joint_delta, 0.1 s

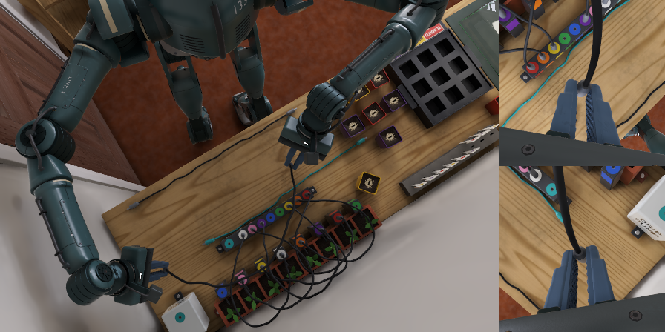R joints 102 42 -91 53 110 -87 -52, 617 -310 239, 16 34 -92, 90 -43 0, 11. L joints 117 38 -102 108 99 -63 27, 482 70 249, 33 -32 -89, -68 -73 1, 11. Torso joints 371. Base. Camera 563 -92 1040, -13 7 -99, 34 94 2

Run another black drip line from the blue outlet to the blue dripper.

R481493534477525555522489 L496487498500416561596489
